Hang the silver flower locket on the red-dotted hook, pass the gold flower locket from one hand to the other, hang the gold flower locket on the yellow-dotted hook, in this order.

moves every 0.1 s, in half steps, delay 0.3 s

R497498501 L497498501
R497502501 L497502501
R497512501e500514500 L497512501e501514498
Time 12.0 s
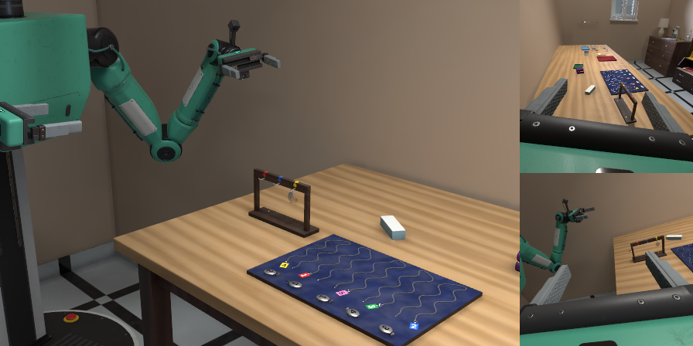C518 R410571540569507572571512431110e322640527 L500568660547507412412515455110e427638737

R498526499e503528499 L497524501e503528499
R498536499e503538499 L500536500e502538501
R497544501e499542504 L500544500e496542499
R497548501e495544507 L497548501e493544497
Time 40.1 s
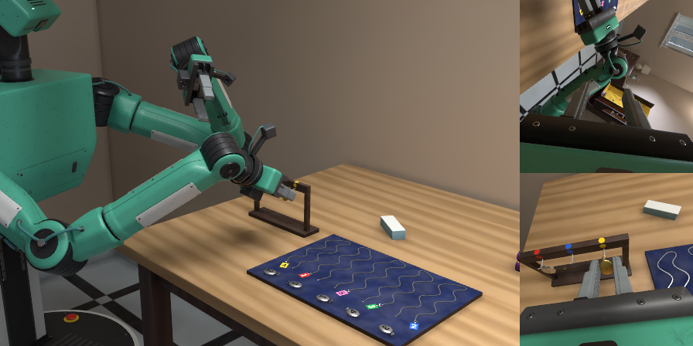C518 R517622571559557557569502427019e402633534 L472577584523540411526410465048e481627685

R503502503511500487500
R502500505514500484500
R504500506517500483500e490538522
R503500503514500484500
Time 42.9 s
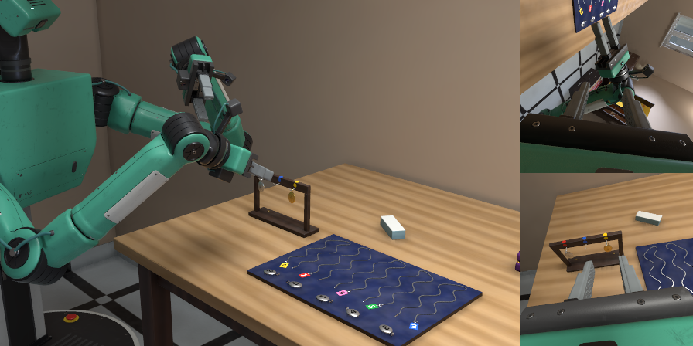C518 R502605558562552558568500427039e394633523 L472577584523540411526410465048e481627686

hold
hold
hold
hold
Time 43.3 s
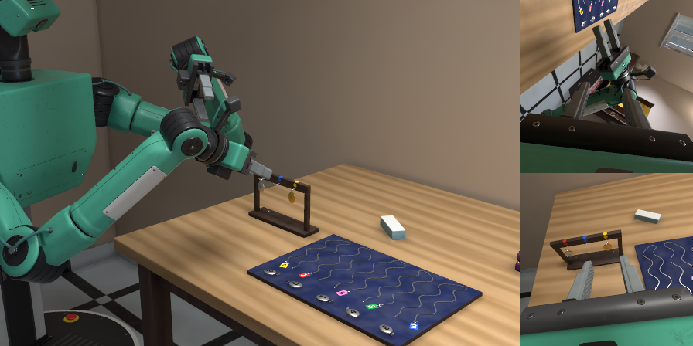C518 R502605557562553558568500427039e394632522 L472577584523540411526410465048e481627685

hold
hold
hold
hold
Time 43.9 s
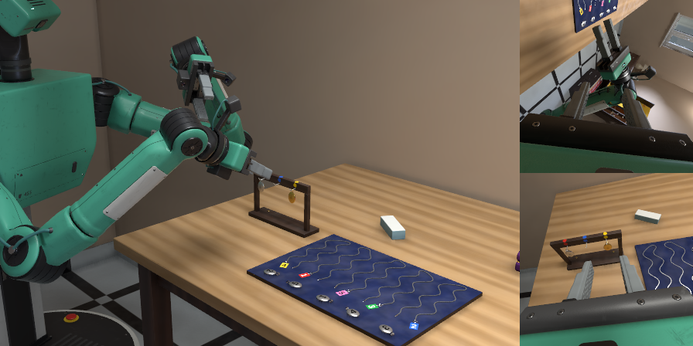C518 R502605557562553558568500427039e394632522 L472577584523540411526410465048e481627685

done
